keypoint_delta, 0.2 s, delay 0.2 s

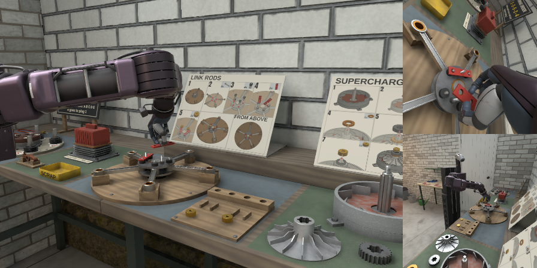R -130 262 1021, 20 98 1, -54 10 84, 8, tips 15 24 91, 15 52 92, 5 37 54, -8 35 49, -18 34 44. Base. Camera 384, 0 22 98, 100 1 0

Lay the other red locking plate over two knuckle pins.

R496521508495501501503500487t500504498i501496498m500500501r500500500l500500500 B500500500
